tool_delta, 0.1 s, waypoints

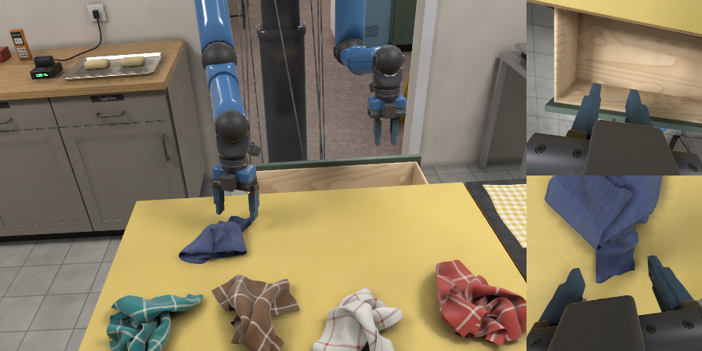R -117 704 942, -4 99 -12, -93 0 37, 82. L 296 656 1169, 0 99 -14, -100 0 1, 34. Base. Camera 1547, -4 54 84, 100 7 0

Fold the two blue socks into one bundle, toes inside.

R502500501500500500500 L500500499500500500500 B500500500
